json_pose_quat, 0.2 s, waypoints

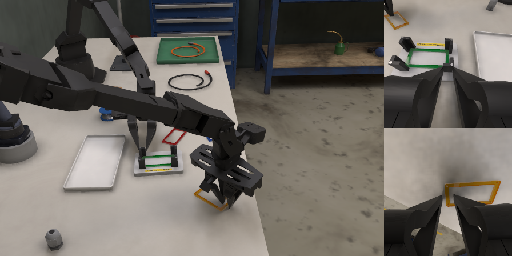R 510 -239 14, 13 14 -98, -68 73 1, 18. L 327 -47 29, -1 -73 -69, -100 1 0, 15. Camera 408 -813 534, 5 86 -51, 100 -7 -2
{"right": {"position": [0.510, -0.239, 0.014], "rotation": [0.085, -0.364, 0.927, 0.040], "gripper": 0.018}, "left": {"position": [0.327, -0.047, 0.029], "rotation": [0.281, 0.646, -0.653, 0.278], "gripper": 0.015}}

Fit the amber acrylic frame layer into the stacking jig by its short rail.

{"right": {"position": [0.513, -0.243, 0.014], "rotation": [0.089, -0.363, 0.927, 0.039], "gripper": 0.001}, "left": {"rotation": [0.281, 0.647, -0.652, 0.278], "gripper": 0.011}}
